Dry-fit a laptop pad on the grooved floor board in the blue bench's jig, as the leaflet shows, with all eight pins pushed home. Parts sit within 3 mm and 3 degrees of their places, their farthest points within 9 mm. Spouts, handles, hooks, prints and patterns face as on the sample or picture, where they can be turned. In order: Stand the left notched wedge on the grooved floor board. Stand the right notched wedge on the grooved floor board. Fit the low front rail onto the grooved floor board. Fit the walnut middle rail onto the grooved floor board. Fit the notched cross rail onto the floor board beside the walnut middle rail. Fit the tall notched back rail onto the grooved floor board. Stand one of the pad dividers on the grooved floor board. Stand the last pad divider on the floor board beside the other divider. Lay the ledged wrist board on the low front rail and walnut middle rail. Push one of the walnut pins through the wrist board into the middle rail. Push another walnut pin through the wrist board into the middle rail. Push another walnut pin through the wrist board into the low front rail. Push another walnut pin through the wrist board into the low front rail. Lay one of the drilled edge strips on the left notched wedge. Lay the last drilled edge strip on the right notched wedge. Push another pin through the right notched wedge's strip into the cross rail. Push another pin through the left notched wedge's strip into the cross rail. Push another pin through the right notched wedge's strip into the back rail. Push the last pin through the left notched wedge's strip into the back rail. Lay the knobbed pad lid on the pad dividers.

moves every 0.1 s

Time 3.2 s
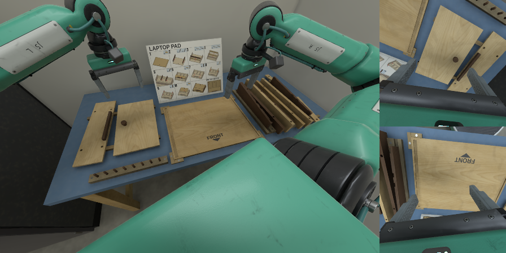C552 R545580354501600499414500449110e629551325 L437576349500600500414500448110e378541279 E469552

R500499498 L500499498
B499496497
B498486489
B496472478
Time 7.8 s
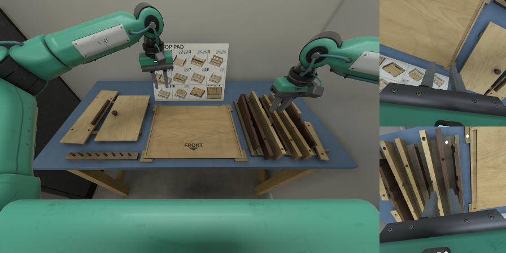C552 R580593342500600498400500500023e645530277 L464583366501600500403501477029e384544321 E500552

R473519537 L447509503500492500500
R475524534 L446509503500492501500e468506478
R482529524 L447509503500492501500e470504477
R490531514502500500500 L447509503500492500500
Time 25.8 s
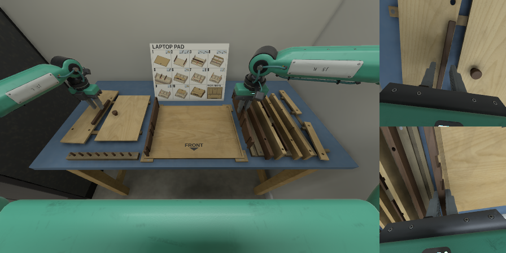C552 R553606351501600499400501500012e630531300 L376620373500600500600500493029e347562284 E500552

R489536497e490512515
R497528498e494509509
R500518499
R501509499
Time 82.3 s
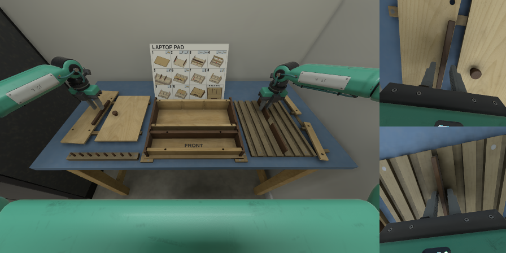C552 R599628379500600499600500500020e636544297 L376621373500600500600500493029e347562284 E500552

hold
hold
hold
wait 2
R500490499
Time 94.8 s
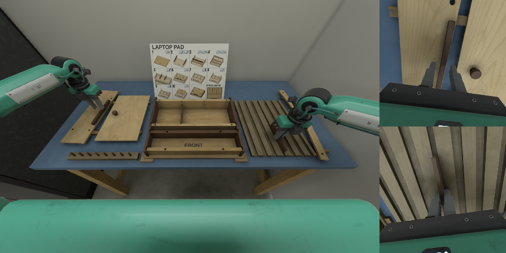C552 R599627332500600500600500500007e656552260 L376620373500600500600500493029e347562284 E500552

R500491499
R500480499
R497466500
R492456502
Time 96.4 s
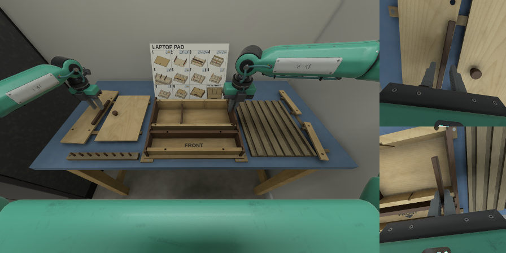C552 R543605353500600500600500500007e623531307 L376620373500600500600500493029e347562284 E500552

R451499518
R452500518
R456501517e458499525
R462503514
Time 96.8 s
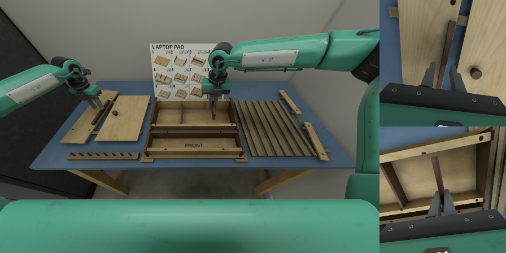C552 R522605361500600499600500500007e605530320 L376620373500600500600500493029e347562284 E500552

R476506509
R491509503
R500507500
R502504499
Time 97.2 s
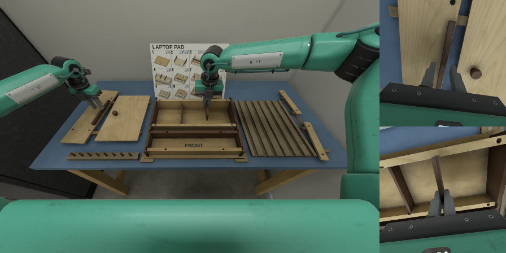C552 R516609363500600500600500500007e598532324 L376620373500600500600500493029e347562284 E500552

hold
hold
hold
hold
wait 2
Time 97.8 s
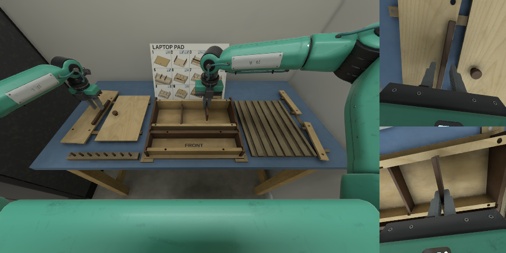C552 R516609363500600500600500500007e598532324 L376620373500600500600500493029e347562284 E500552

hold
R502499499
hold
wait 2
R501501498
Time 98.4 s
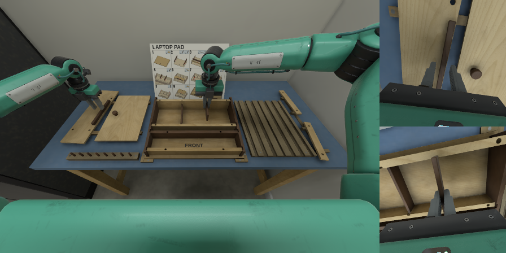C552 R516609363500600500600500500007e599532324 L376620373500600500600500493029e347562284 E500552

R501503497499500500500
R501505498
R501507499
R501509499
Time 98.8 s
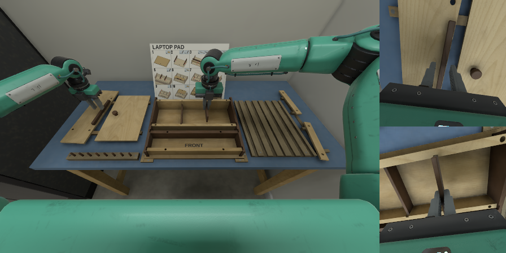C552 R516612363500600499600500500007e599534324 L376620373500600500600500493029e347562284 E500552

R501509499
R501508499
R501507499
R501504499
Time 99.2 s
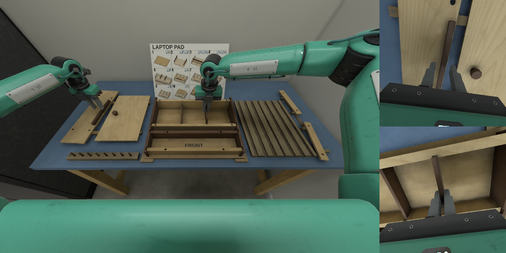C552 R516615363500600499600500500007e598536325 L376620373500600500600500493029e347562284 E500552

hold
hold
R501504498
R501510498
R501515499
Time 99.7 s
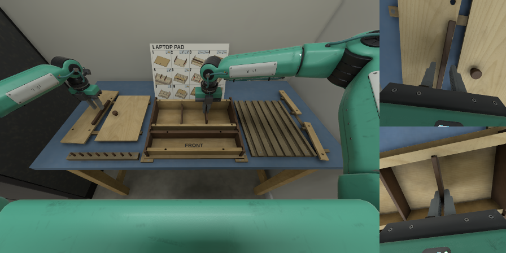C552 R516618363500600499600500500007e598537325 L376620373500600500600500493029e347562284 E500552

R501517499
R501516499
R501513499
R501509499
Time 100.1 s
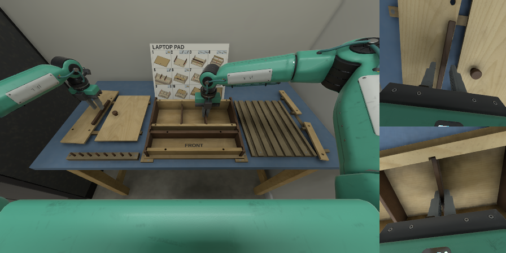C552 R516625363500600499600500500007e598541326 L376620373500600500600500493029e347562284 E500552

R501506499
hold
R501501499
hold
hold
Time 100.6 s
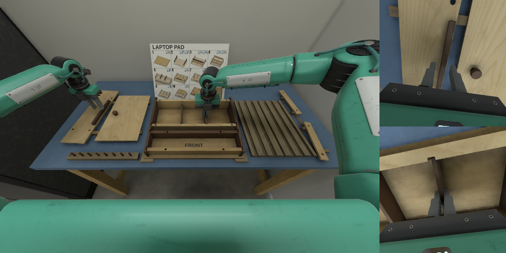C552 R516626363500600500600500500007e597541326 L376620373500600500600500493029e347562284 E500552

R501499499500500500500
hold
hold
hold
R501499499500500500510
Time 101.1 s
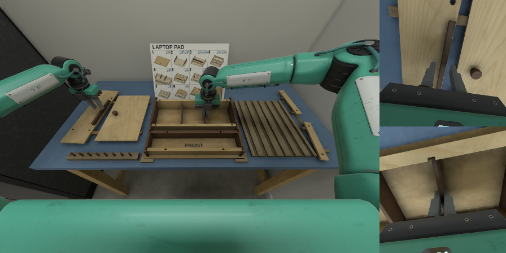C552 R516626363500600500600500500010e598541326 L376620373500600500600500493029e347562284 E500552

hold
hold
hold
R501498499 L501502499
R501494499 L502509499
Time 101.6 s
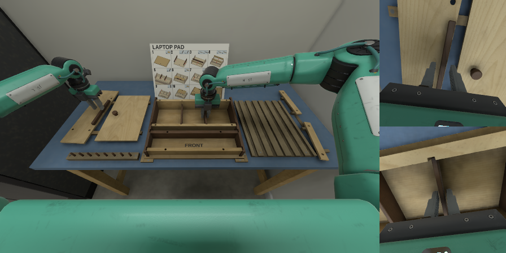C552 R516626363500600500600500500017e597541326 L376621373500600500600500493029e347562284 E500552

R501489499 L503514499
R501483499 L502515499
R501481498 L501511499500500501471
R500485498 L501505498
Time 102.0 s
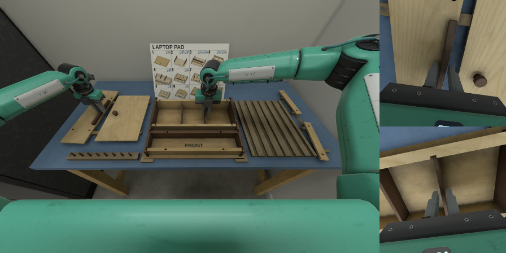C552 R516619363500600500600500500017e598538325 L377627373499600500600501493013e347564284 E500552

R501491499
R501496500 L501499499
R501498499
hold
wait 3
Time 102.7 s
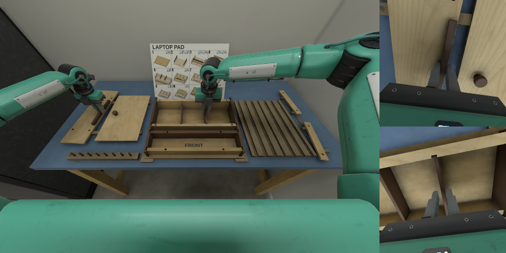C552 R516618363500600500600500500017e598537325 L377627372499600500600501493013e347565284 E500552

R502491499 L501490499
R506484498500500500529 L502480498500501500500
R522482493500501500500 L507465496500502500500
R539487488500502500500 L515455491500505500500
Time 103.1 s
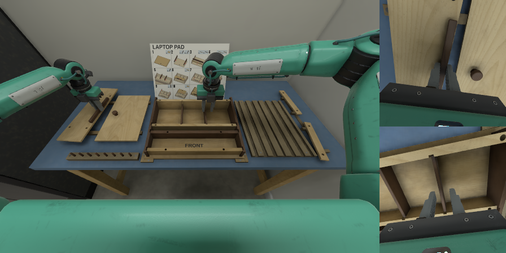C552 R518614362500600499600500500029e603535322 L377623372500600500600500493013e347563284 E500552

R550493486500502501500 L528458486501509501500
R553498486500502501500e540500474 L539471480501513501500
R552500486500502500500 L545486478501515501500
R551500486500502500500 L546494477501516500500
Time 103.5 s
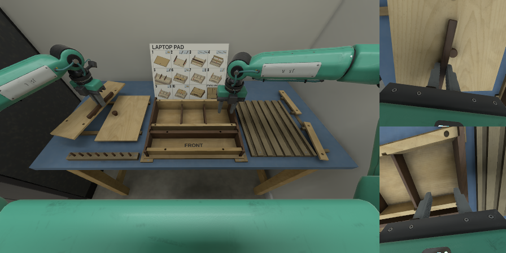C552 R541611357500600500600500497046e620535311 L392608365499600501597501475013e346559284 E500552

R551501485500503500500 L547499476501517500500e504498508
R552501485 L549500475501517500500e506498510
R552501485499502499500 L549500475501517501500e508499514
R552501486499503499500 L549500476500516501500
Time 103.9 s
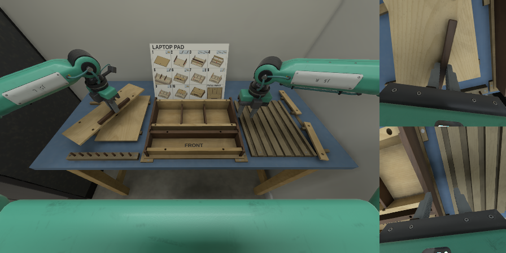C552 R563612351500600499600500493046e637538295 L413608355500600503587502451013e348559287 E500552

R551501486 L548500477500516500500
R552500486500502500500e526509460 L548500476501517500500
R551500486500503500500 L548500475501517501500
R551500485 L548500475501516501500
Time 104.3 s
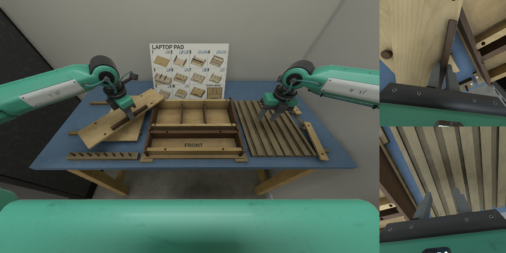C552 R583612346500600499599500490046e648543277 L431609346500600504575502434013e354559296 E500552

R551501485500502499500 L548500476501516501500
R551501486500503499500 L548500477501517500500e525497529
R551501487 L547500477501516500500e530497530
R551500486500502500500 L547499476501516501500
